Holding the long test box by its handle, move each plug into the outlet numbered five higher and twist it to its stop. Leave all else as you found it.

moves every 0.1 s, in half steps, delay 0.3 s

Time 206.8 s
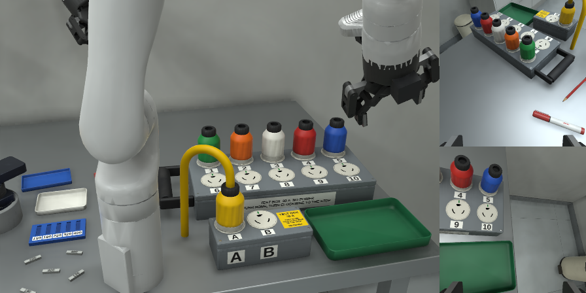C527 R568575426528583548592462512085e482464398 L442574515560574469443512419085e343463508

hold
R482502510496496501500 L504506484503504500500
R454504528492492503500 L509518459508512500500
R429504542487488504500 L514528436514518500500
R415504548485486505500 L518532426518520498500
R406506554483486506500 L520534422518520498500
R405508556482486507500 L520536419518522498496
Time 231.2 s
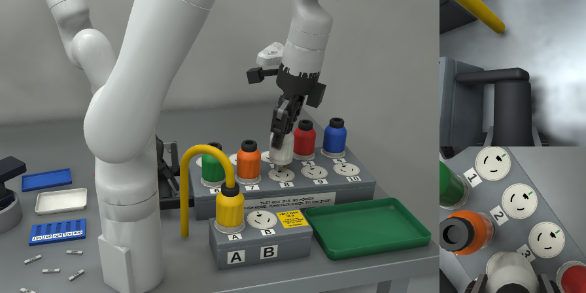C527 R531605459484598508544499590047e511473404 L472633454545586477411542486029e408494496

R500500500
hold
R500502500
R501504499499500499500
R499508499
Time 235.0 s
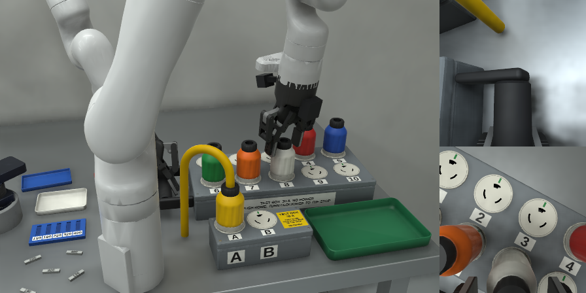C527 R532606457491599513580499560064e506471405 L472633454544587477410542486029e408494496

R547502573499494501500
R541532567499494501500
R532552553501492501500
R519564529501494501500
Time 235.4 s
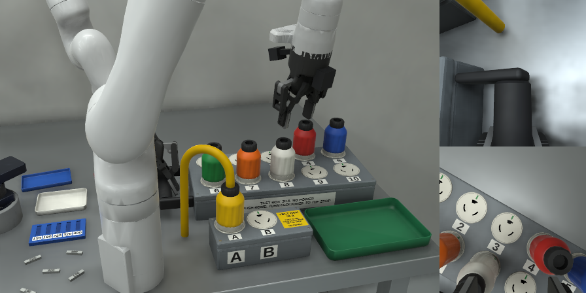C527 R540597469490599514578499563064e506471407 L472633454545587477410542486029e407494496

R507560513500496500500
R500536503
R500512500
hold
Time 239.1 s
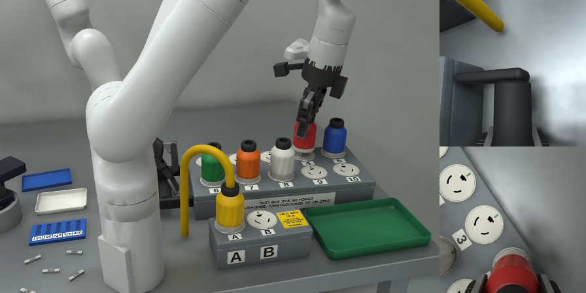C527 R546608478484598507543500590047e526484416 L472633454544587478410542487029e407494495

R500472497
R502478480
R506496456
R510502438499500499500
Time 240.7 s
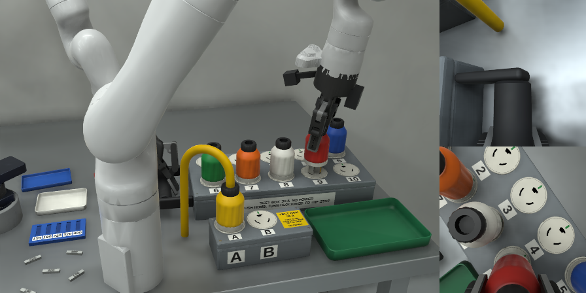C527 R548605459485599507543500590047e522479404 L472633454545587478410543487029e407494495

hold
hold
hold
R499510499499500501500
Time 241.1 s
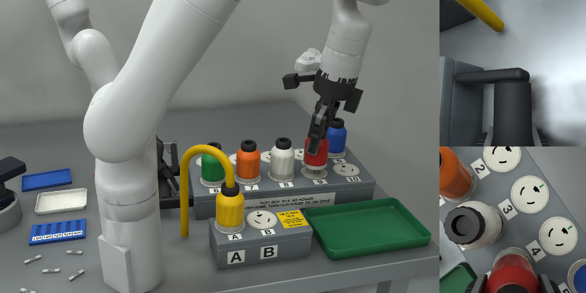C527 R548607459485599507543500590047e523480404 L472633454545587478410543487029e407494495

R499524499
R496530496
R494526494499502501500
R494530494497502503500
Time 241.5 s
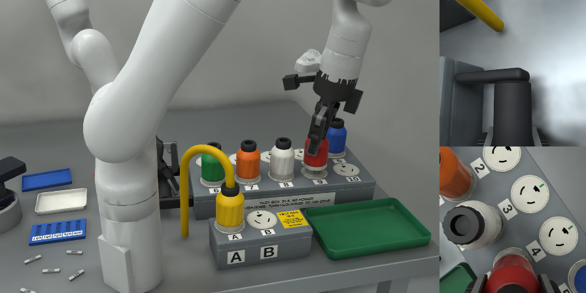C527 R548608459485599507543500590047e523480404 L472633454545587478410543487029e407494495

R494524494497504503500
R494520494497514503500
R494518494497526503500
R496514496497536503500
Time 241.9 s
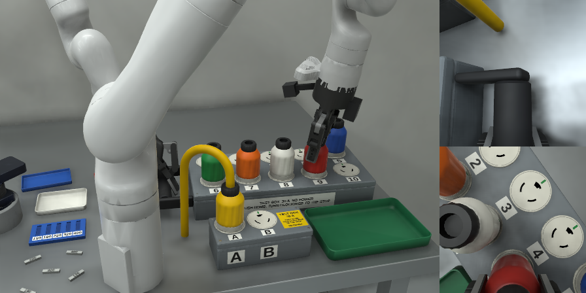C527 R548611459485599508544500590047e525482405 L472633454545587478410543487029e407494495

R497510497499538501500
R499506499499538501500
R499504499499538501500
R499502499499534501500
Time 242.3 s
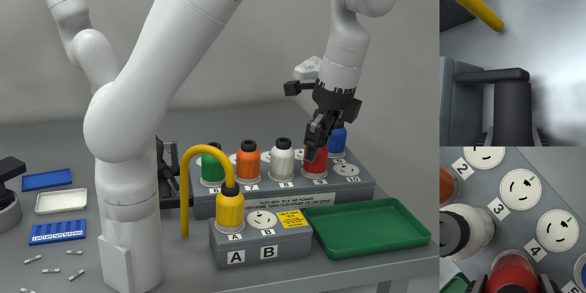C527 R548611459486599510558500582047e523480405 L472633454545587478410543487029e407494495

R500500500499528501500
R501496499499520501500
R503494500500514500500
R503492500
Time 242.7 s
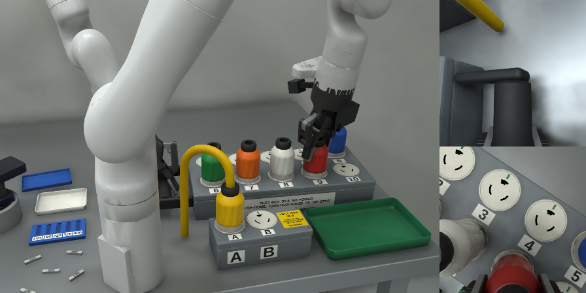C527 R548611459489599513575500566047e520478406 L472633454544587478410542487029e407494495

hold
L499502499499498501500
hold
hold
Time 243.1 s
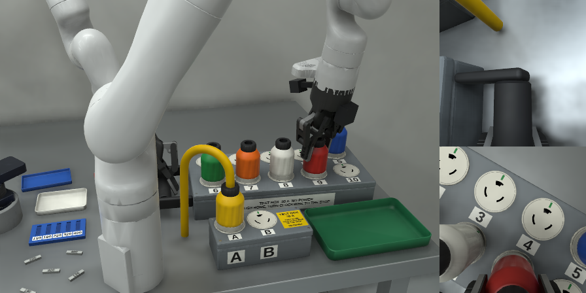C527 R548611459489599513579500562047e519478406 L472633455544587477410542487029e407494496

R503496503500506500517
R501498501500504500500
R501496501
R496494499
R499468499 L500498497
R501444504500500500500 L501496499
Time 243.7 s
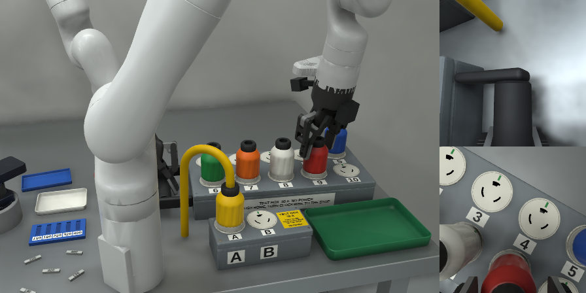C527 R549611459490599513579500561064e519478406 L472633455544587477410542487029e407494496

R517440525500498500500
R533452549
R545474568500496503500
R551500577500494503500
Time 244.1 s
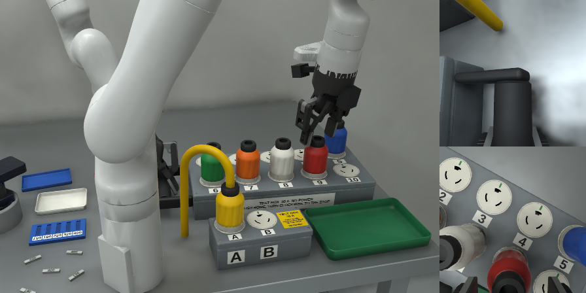C527 R549602460490599513579500561064e514475405 L472633455544587477410542487029e407494496

R544532567500494500500
R532554553500494500500
R518566528500494500500
R506562508
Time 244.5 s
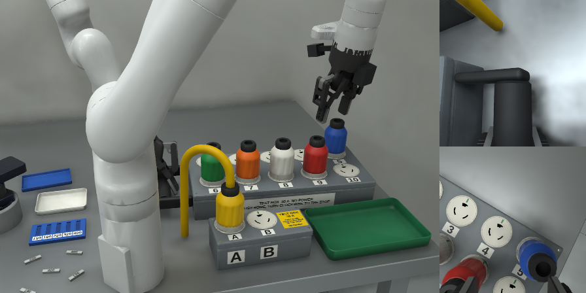C527 R560598475489598514578500563064e521480411 L472633455544587477410542487029e407494495

R500538500501498499500
L501496499
hold
R500500500
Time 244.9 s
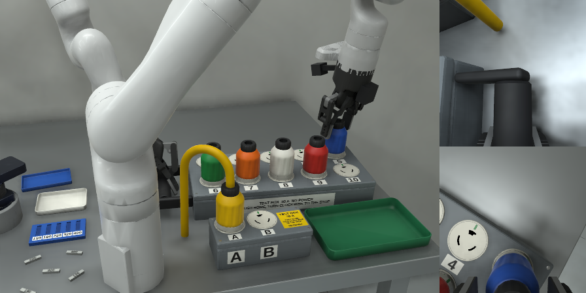C527 R563611480488598513576501565064e531488418 L472633455544587477410542487029e407494495

R500500500500500500460
R500500500500500500460
R500500500500500500460
R500500500500500500460
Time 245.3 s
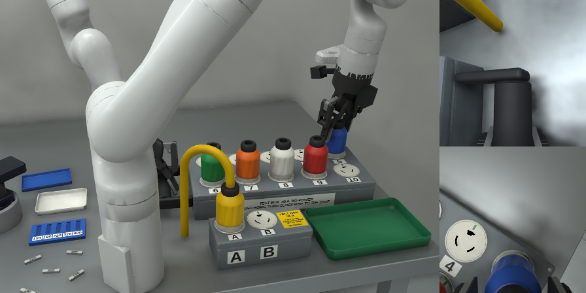C527 R563611480488598513575500566064e531488418 L472633454544587477410542487029e407494495

R500500500500498500490
R500500500500484500490
R500500500500468500490
R500498500500460500500
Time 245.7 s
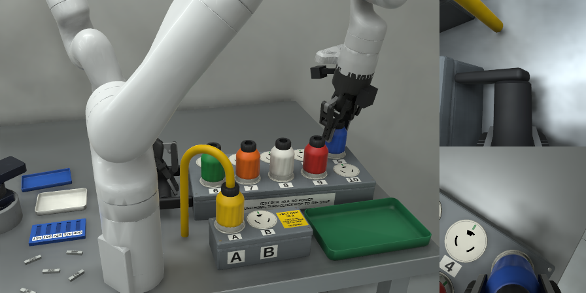C527 R563611480489598513575500566047e531488418 L472633454544587477410542487029e407494495

R500496500500458500500
R500492500500458500500
R500486500500462500500
R500486500500474500500
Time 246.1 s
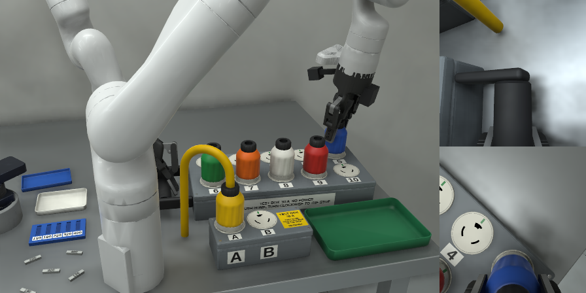C527 R563611480486598510559500581047e534490418 L472633454544587477410542487029e407494495

R500484500
R499486501500510500500
R500486500500522500500
R500486503499506501500
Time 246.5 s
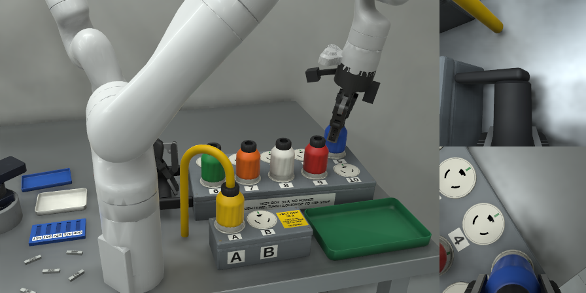C527 R563611480484598507540499592047e536493418 L472633454544587478410542487029e407494494

R500484503499484501500
R499486501500496500500
R500486500500518500500
R501486499499504501500
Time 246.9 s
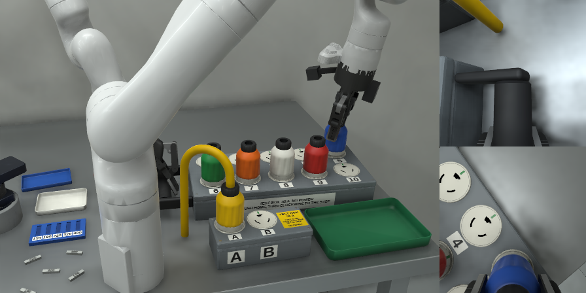C527 R563610480484598507544500590047e536492418 L472633454544587478410542487029e407494494

R500488500500482500500
R500488500500498500500
R500488500500518500500
R500488500499504501500
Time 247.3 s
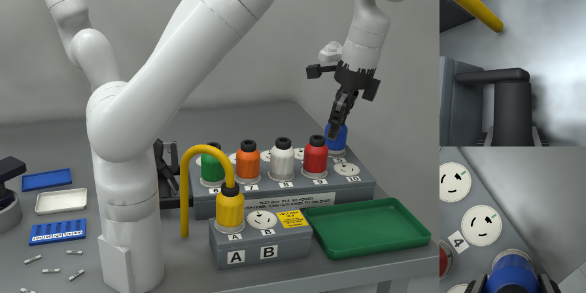C527 R563609480484598508544500590047e535492418 L472633454544587478410542487029e407494494

R500494497499482501500
R499502499499498501500
R499504499499520501500
R499502499500510500500
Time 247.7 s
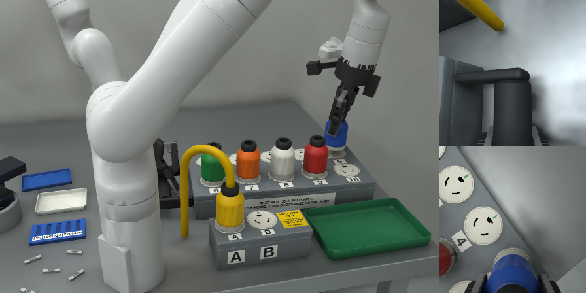C527 R563607480485599508544500590047e534491417 L472633455544587477410542487029e407494495

R500502497500494500500
hold
hold
R499500499500498500500
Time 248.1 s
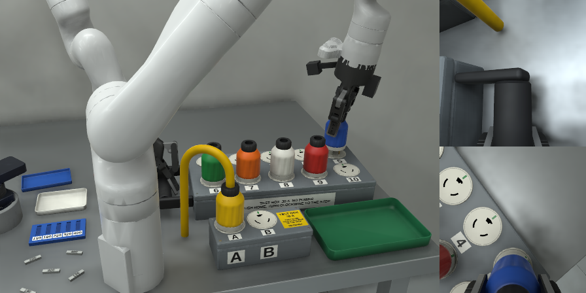C527 R563608480485599508547499588047e534491418 L472633455544587477410542487029e407494495

hold
hold
R500482500
R501470496
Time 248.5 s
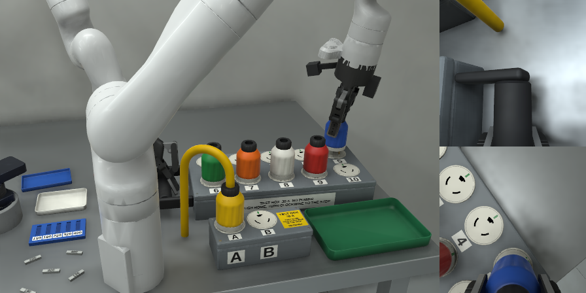C527 R563608480485598508544499590047e535491417 L472633454544587477410542487029e407494495

R502476480
R508492460
R512500439499502501500
R513500432499500501500
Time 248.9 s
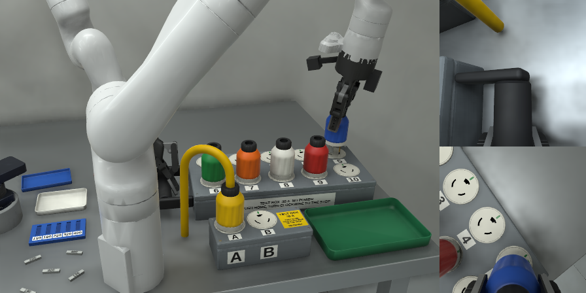C527 R563604479485599508544499590047e533490417 L472633454544587477410542487029e407494495

R510504440
R506508456
R504506476
hold
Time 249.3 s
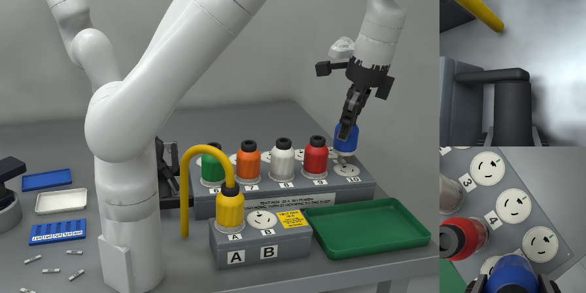C527 R565604466484598507544500590047e532487409 L472633454544587477410542487029e407494496

R500498500
hold
R500500500
R500502500
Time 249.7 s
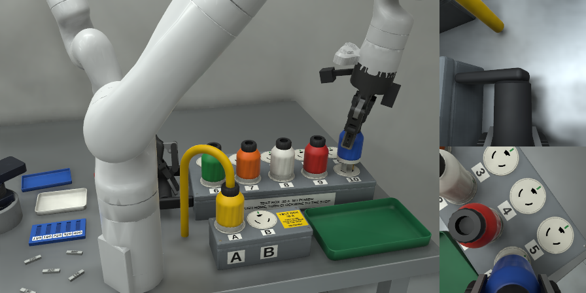C527 R566605461484598507544501590047e532487406 L472633454544587477410542487029e407494496

R499504499
R499508499
R500510500
R500508500
hold
